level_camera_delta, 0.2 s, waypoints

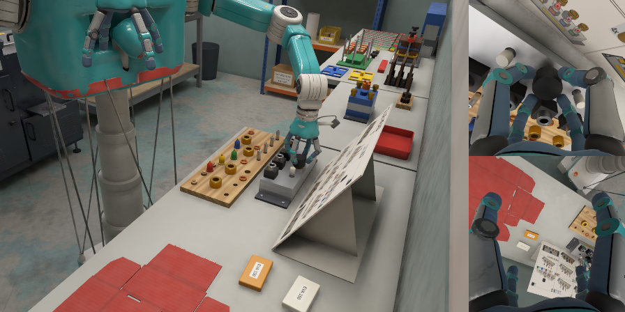R -182 193 676, 0 100 0, 68 0 73, 126, tips 0 -73 123, 72 0 123, 0 72 123, -72 0 123. L 223 550 965, 0 100 0, 80 0 -60, 42, tips 0 27 123, 28 0 123, 0 -28 123, -28 0 123. Base. Camera 1434, 3 50 87, 100 -6 0

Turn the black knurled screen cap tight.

R500500500 L500499500500440500501t500500500i500500500m500500500r502500500 B501500500
